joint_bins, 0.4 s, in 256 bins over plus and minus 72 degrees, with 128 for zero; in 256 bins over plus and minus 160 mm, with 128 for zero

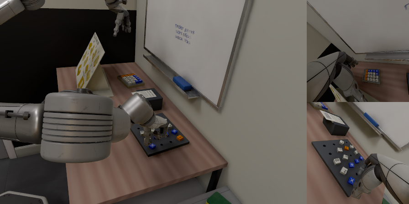R joints 93 80 -115 118 44 -37 76, 647 -336 814, 1 -4 -100, 99 16 0, 13, tips 16 30 123, 18 71 124, 7 47 80, -11 43 71. L joints 116 41 -96 47 -91 82 -123, 799 161 1114, 0 0 -100, -87 -49 0, 104, tips 9 10 133, 25 -112 135, 6 -113 135, -11 -113 131. Torso joints 568. Base. Camera 214 -817 1379, 56 65 -51, 79 -61 8

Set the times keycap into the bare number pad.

120 125 131 126 119 128 135 10 129 133 128 129 123 128 128 128 128 128 128 128 128 128 128 128 128 128 128 255 128 128 128 128 128 128 128 128 128 128 128 128 128 128 128 128
